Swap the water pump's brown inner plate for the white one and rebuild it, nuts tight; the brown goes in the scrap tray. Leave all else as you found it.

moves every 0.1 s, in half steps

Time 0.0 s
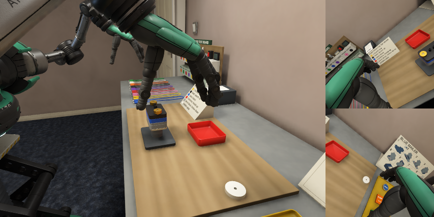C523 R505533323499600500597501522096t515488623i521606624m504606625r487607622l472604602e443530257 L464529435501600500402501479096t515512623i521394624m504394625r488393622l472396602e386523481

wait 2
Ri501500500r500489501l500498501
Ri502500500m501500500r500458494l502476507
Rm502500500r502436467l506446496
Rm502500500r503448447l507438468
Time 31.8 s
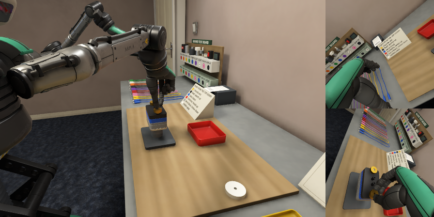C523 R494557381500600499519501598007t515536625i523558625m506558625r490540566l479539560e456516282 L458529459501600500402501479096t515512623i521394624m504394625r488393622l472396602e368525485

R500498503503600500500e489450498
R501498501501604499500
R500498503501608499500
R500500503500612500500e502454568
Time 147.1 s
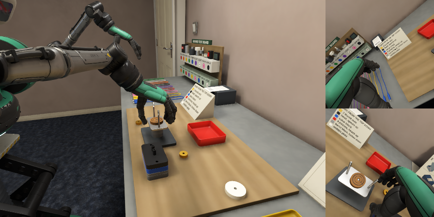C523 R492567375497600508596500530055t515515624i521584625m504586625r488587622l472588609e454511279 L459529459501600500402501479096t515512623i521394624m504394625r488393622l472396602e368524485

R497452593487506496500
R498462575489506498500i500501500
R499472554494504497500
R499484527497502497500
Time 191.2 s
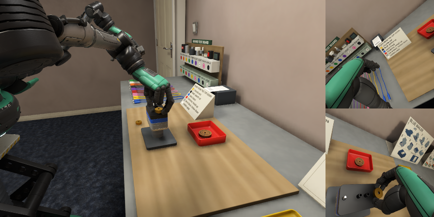C523 R495561381500600500595500468021t513528624i524562625m506565625r490543556l478542551e456503305 L458529459501600500402501479096t515512623i521394624m504394625r488393622l472396602e368525485

R500482500t500496500i500504500m500504500
R499476501t500497500
R500478500t501498500i500505500r500499502l500499501
R500484500r500498506l501498506
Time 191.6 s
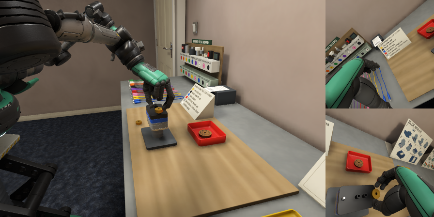C523 R495558381500600500595500468028t514524624i524567625m506569625r490543556l478542551e456501305 L458529459501600500402501479096t515512623i521394624m504394625r488393622l472396602e368525485

Rr500499505l500498504
Rt501500500r500499503
Rr500498504l501499503
R499500499500492500500t501503500i499498500m500497500r500499505l501499505
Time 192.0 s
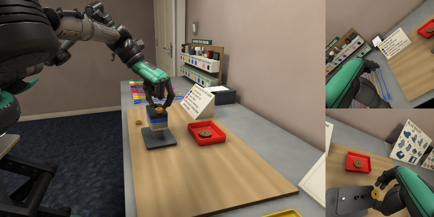C523 R495557381500600500595500468030t515524624i524569625m506569625r490541561l478540555e456501305 L458529459501600500402501479096t515512623i521394624m504394625r488393622l472396602e368525485

R500500500500456500500t500508500i499492500m500492500e499498460
R500500500500416500500t500504500i500496500m500497500
R499498499500394500500t500505499i500498499m500498499l500501500
R497500497499388499500t500500501i500499500m500498500e497528412
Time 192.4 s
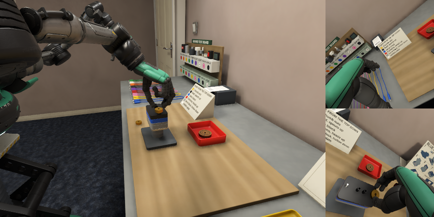C523 R495557381499600500598501517019t515530624i524564625m506564625r490540566l479539560e456503292 L458529459501600500402501479096t515512623i521394624m504394625r488393622l472396602e367524485

R499500499499390499500t500503500i500496500m500496500
R499498499500394500500i500497501
R500498500501396501500t500505500i500496500m500496500
R500498500503398500500t500503499i500499499m500499499e505542486
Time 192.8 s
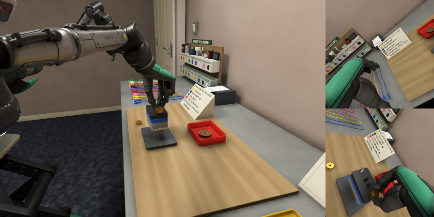C523 R494557381500600499566501575014t515532624i524561625m506561625r490540566l479539559e455511281 L458529459501600500402501479096t515512623i521394624m504394625r488393622l472396602e368524485

R500500500500398500500t500499500i500499500m500500501
R499498499500396500500t500501500m500499500
R497500500501392501500t501507498i499497499m500496499r500500499l500500499
R499500499501390501500t501514496i499493498m499493497r500500497l500500497
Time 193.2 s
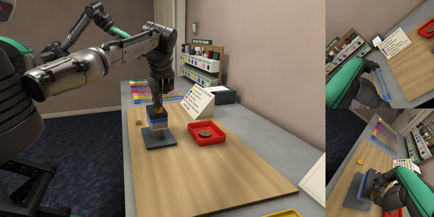C523 R494556381500600499488501599009t515535624i524559625m506558625r490540566l479539559e458520287 L458529459501600500402501479096t515512623i521394624m504394625r488393622l472396602e368524485

R500500500500388500500t499500500i500499500m500499500r500500501l500500501e514512601
R499498501500388500500t500501500i500499500m500499500r499500500l501500500
R497506500499416499500t499493503i501502502m500503502r500500502l501500502
R497520500499460499500t500501500i500499500m500499500r500501500
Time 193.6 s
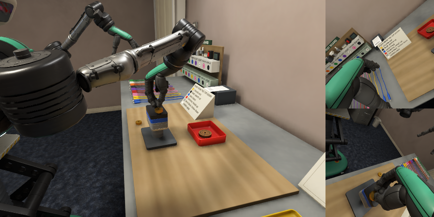C523 R494556381499600501428499569002t515540623i523556624m506556624r490540565l479539559e460522308 L459529459501600500402501479096t515512623i521394624m504394625r488393622l472396602e368525485

R500520497499520499500t500497501i500501501m500502501r500500501l500500501
R503516497497574500500t500497501i500501500e499506411
R501516499499606501500e492500380
R501514499500616500500t501496502e484490383
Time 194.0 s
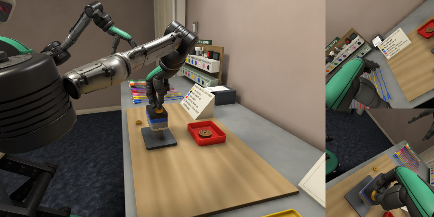C523 R494558381501600500446500584003t514539623i523557625m506557625r490540566l479539560e460522295 L458529459501600500402501479096t515512623i521394624m504394625r488393622l472396602e368524485

R501514499501614501500t502495502e480478407
R501516499501608501500t502494502
R500516500501602501500t502493502
R499516499501600501500t502492502
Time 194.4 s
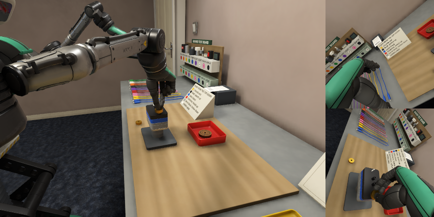C523 R494558382500600499530501595003t514540623i524558625m506558625r490540566l479539560e456515281 L458529459501600500402501479096t515512623i521394624m504394625r488393622l472396602e368524485

R499516499501600501500t503491502e490454499
R499516499501602501500t503490503e495452523
R499516499501608501500t503489503e501458545
R497516500501612501500t503488503m500500501e505464565
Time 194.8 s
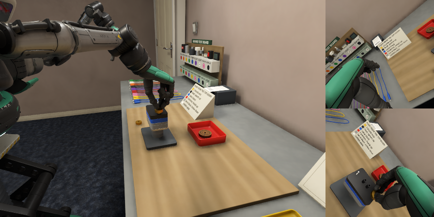C523 R495558382499600500586500551003t514540623i524558625m506558625r490540566l479539560e455505285 L458529459501600500402501479096t515512623i521394624m504394625r488393622l472396602e368524485

R497516500500616500500t503487503e507472586
R497516500500616500500e506482602
R497518500500618500500t502487503e502492606
R497518500499618501500t502487503e500510608
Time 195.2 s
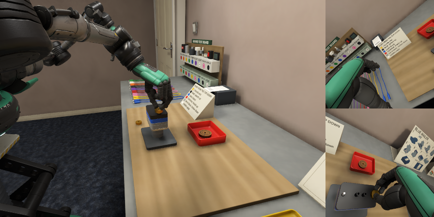C523 R495558381500600501596500470005t516538624i524558625m506557625r490540566l479539560e456501304 L458529459501600500402500479096t515512623i521394624m504394625r488393622l472396602e368525485

R497518500499614501500t501487503e496518606
R496508502499578501500
R497498500t501487502m500501501
R499494501499470499500t500492501
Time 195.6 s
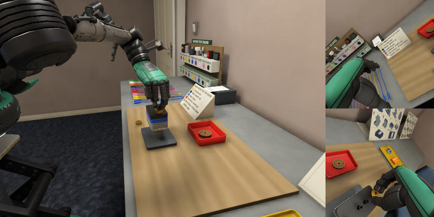C523 R495558381499600500566501425016t517527626i524558625m506558626r490540566l479539560e455502319 L458529459500600500402500479096t515512623i521394624m504394625r488393622l472396602e368525485

R501494501500420497500t498506499
R500496500501392499500t498509498e504484405
R499496499501386499500t498508498m500500499
R499498499501384499500
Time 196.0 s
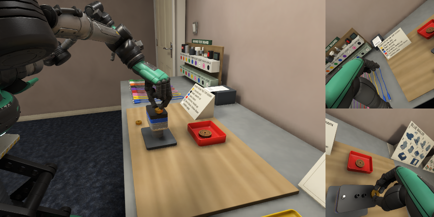C523 R495557381499600500596501473011t515533625i524558625m506558626r490540566l479539560e455500302 L458529459501600500402501479096t515512623i521394624m504394625r488393622l472396602e368524485

R499500499500384500500t500502500e496522400
R500500500500386500500
R500498500501388499500
R500500500501392499500
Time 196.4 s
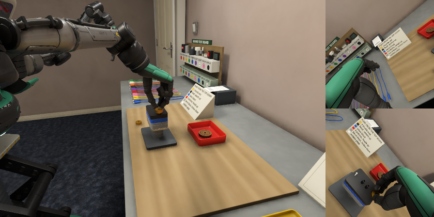C523 R495557381499600499585501552008t515535625i524558625m506558625r490540566l479539560e455507284 L458529459501600500402501479096t515512623i521394624m504394625r488393622l472396602e368524485

R501498499501396499500
R501500499501400501500
R500500500501400501500
R500500500501398501500
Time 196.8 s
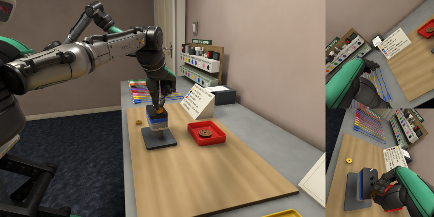C523 R494557381500600499527501596007t515536625i524558625m506558625r490540566l479539560e457517282 L458529459501600500402501479096t515512623i521394624m504394625r488393622l472396602e368524485

R499500499500392500500
R499500499500388500500
R497500500500384500500
R497502500500394500500
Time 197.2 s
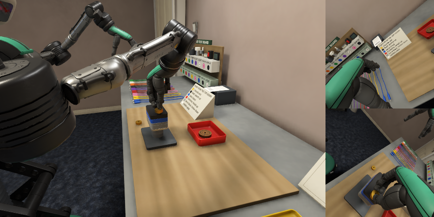C523 R495557381500600500443500582007t515536625i524558625m506558625r490540566l479539560e460523300 L459529459501600500402501479096t515512623i521394624m504394625r488393622l472396602e368524485

R497512500499434499500
R499520499499486499500
R501518496497546500500e503506445
R503518497497592500500e498506394
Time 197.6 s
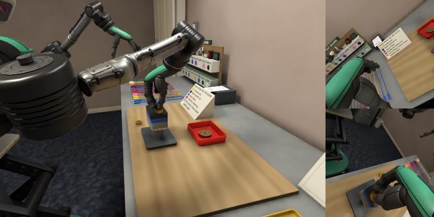C523 R494557381500600501431500572007t514536624i524558625m506558625r490540566l479539560e460523305 L458529459501600500402501479096t515512623i521394624m504394625r488393622l472396602e368524485

R504518498499614501500e489502380
R503516500501616501500e483492393
R500516500501612501500t502497501e479478414
R499516501501606501500t503496501e481468441
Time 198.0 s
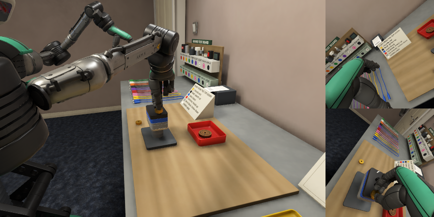C523 R494558381500600499504501600004t513539623i524558625m506558625r490540566l479539560e458520284 L458529459501600500402501479096t515512623i521394624m504394625r488393622l472396602e368524485

R499516501503602500500t503495501
R499516501503602500500
R499516501501604501500t504494502m500500501
R499516501500608500500t504493502e503460538
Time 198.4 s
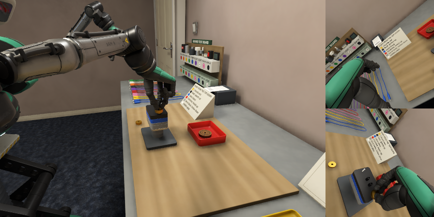C523 R494558381500600500563500578004t514539623i524558625m506558625r490540566l479539560e455512281 L458529459501600500402501479096t515512623i521394624m504394625r488393622l472396602e368525485

R499516501500610500500t502499501i500498499m500499500e506460561
R499516501500614500500t502506498i499495498m500497498r500500497l500500498e508468579
R499516501501616501500t502511496i499493497m500494497l501500497e508480593
R499516501500618500500i499493498m500494498r500500497e503482607
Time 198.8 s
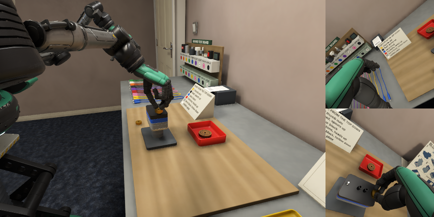C523 R495559381499600501600501500000t514541622i524558625m506555623r490540564l479539558e457505296 L458529459501600500402501479096t515512623i521394624m504394625r488393622l472396602e368524485

R501516499500618500500t502510496i498492497r500500497l501501497e498490608
R500514497500616500500t501505498i498493498r500500497e495506605
R496508496497596500500t500503499i498495498m500499500l500500498e491510588
R496496496497552500500t500501500i499496499m500501500r500500497l500500498e494508550
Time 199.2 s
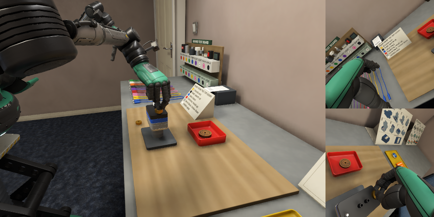C523 R496559381500600501570500429000t516546621i524556625m506553623r490540561l479540555e456504317 L458529459501600500402501479096t515512623i521394624m504394625r488393622l472396602e368524485

R497490497t499490504i500502501m500505503r500500504l500499504
Rm500504502r500500505l500499505
hold
hold
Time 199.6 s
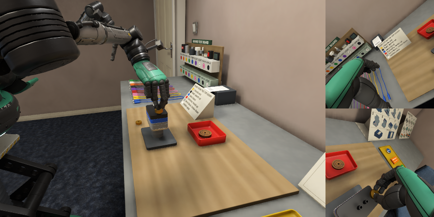C523 R495558381500600500565500424005t515538624i524558625m506557625r490540564l479539559e455505319 L458529459501600500402501479096t515512623i521394624m504394625r488393622l472396602e368524485

Rt500499500r500500501
hold
R501498499
R501498499
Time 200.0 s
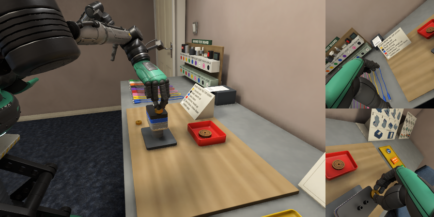C523 R495558381500600500565500424007t515536624i524558626m506557625r490540566l478539559e455504319 L459529459501600500402501479096t515512623i521394624m504394625r488393622l472396602e368524485

hold
hold
R501500501500456500500
R501498501500408500500e507486419
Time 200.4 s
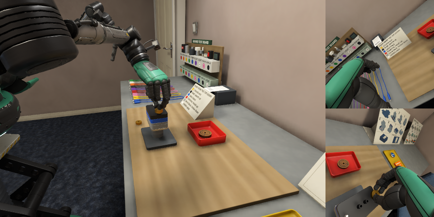C523 R496558381500600500573500432007t515536624i524558626m506557625r490540566l478539559e456504316 L458529459501600500402501479096t515512623i521394624m504394625r488393622l472396602e368524485

R499496499500386500500
R497498497500384500500e500498392
R499500499500384500500
R499500501500384500500
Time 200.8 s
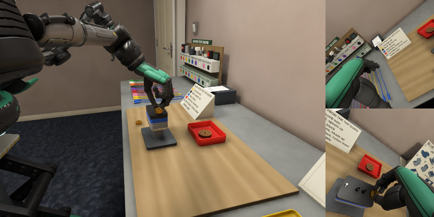C523 R495557381499600499598501518007t515536624i524558626m506557625r490540566l478539559e456504295 L458529459501600500402501479096t515512623i521394624m504394625r488393622l472396602e368524485

R499500501501386499500e493534417
R499500499501388499500
R499496499501394499500
R501500499500398500500
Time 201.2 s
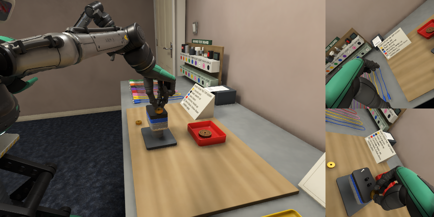C523 R495557381500600499557501582007t515536624i524558626m506557625r490540566l478539559e455511281 L458529459501600500402501479096t515512623i521394624m504394625r488393622l472396602e367524485

R501500501500398500500
R501500501501400501500e516556526
R499500499501398501500
R499500499500390500500
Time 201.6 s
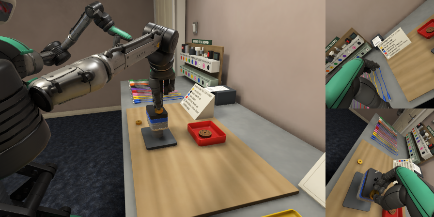C523 R495557381500600500487500599007t515536624i524558626m506557625r490540566l478539559e458522286 L458529459501600500402501479096t515512623i521394624m504394625r488393622l472396602e368524485

R499498499500386500500
R497500500500384500500
R497504500500400500500
R497514500499444499500
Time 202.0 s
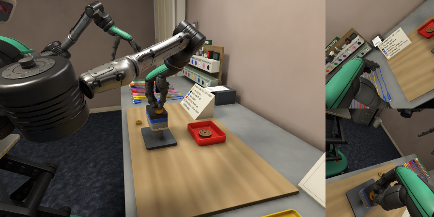C523 R495557381499600501423499564007t515536624i524558626m506557625r490540566l478539559e460524307 L459529459501600500402501479096t515512623i521394624m504394625r488393622l472396602e368524485

R499520499496498499500e499500499
R501516496496558499500e502506428
R503516497497598500500e498512388
R504516498501616501500e489506380
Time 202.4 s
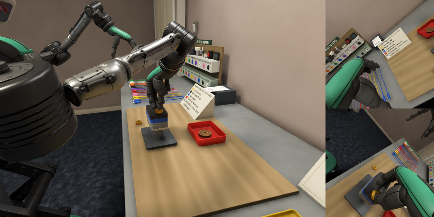C523 R495558381501600499450501586005t513537624i524558626m506558625r490540566l478539559e460524298 L458529459501600500402501479096t515512623i521394624m504394625r488393622l472396602e368525485

R503516500501616501500t503498501e481490397
R500516500501610501500t503497501e481478421
R499516501501604501500e483470445
R499516501503602500500t504496502m500501501e486464468
